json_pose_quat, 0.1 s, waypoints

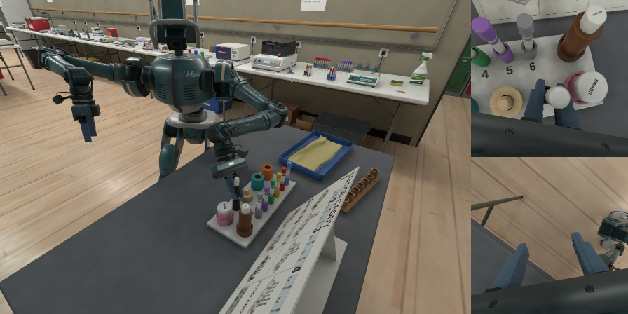R 427 -243 914, 18 0 -98, -92 -35 -17, 60. L 581 322 814, 42 33 -85, 61 -79 -1, 14. Base. Camera 1152 364 1333, -84 -7 -55, -9 100 1
{"right": {"position": [0.427, -0.243, 0.914], "rotation": [0.052, -0.818, 0.568, -0.072], "gripper": 0.060}, "left": {"position": [0.581, 0.322, 0.814], "rotation": [0.093, -0.909, -0.311, -0.261], "gripper": 0.014}, "base": [0.000, 0.000, 0.000]}

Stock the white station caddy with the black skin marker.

{"right": {"position": [0.428, -0.243, 0.914], "rotation": [0.051, -0.816, 0.572, -0.073]}, "left": {"position": [0.581, 0.322, 0.813], "rotation": [0.093, -0.909, -0.311, -0.260], "gripper": 0.028}}
